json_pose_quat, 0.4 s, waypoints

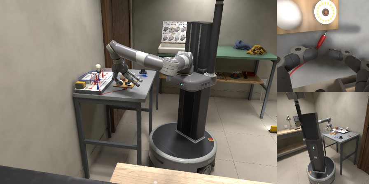R 490 -169 847, -24 0 -97, -51 85 13, 18, tips 0 -22 158, 30 124 157, 0 19 160, -30 125 157. Base. Camera 1254 1045 1396, -54 -74 -39, -80 59 -1
{"arm": {"position": [0.490, -0.169, 0.847], "rotation": [0.117, 0.272, -0.955, -0.032], "gripper": 0.018, "thumb": [0.000, -0.022, 0.158], "index": [0.030, 0.124, 0.157], "middle": [0.000, 0.019, 0.160], "ring": [-0.030, 0.125, 0.157]}, "base": [0.000, 0.000, 0.000]}

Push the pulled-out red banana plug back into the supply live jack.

{"arm": {"position": [0.490, -0.173, 0.818], "rotation": [0.129, 0.146, -0.980, -0.040], "index": [0.030, 0.124, 0.158]}}
